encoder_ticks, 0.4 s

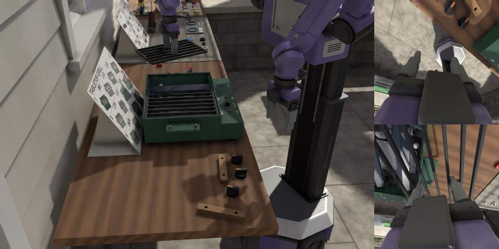R joints 152 28 0 107 -19 -55 22, 477 -350 219, 0 0 -100, 4 -100 0, 65. L joints 159 19 -8 124 -16 -39 20, 406 332 197, 0 0 -100, 4 -100 0, 77. Torso joints 808. Base. Camera 1094 1099 814, -36 -76 -53, -90 44 -2
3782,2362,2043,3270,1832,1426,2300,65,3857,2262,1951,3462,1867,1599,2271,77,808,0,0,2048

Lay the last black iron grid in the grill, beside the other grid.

3741,2277,2089,3268,1888,1462,2412,55,3856,2265,1949,3461,1866,1600,2268,77,808,0,0,2048
